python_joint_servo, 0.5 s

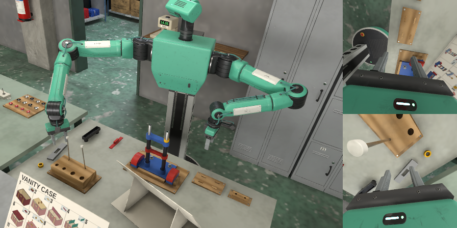R joints 87 67 -117 87 -90 61 -27, 554 -516 143, -1 0 -100, 74 -68 -1, 50. L joints 92 63 -113 135 75 -74 -28, 387 258 241, 0 -1 -100, 98 -21 0, 60. Torso joints 715. Base. Camera 1537 269 1141, -82 -16 -55, -26 96 10
right.servo_j([1.515, 1.163, -2.037, 1.518, -1.564, 1.058, -0.469])
right.gripper.move(0.050)
left.servo_j([1.600, 1.097, -1.969, 2.359, 1.314, -1.290, -0.485])
left.gripper.move(0.060)
torso.move(0.715)
base.move(0.000, 0.000, 0.000)

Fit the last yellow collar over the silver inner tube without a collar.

right.servo_j([1.325, 0.960, -1.957, 0.983, -1.351, 1.002, -0.848])
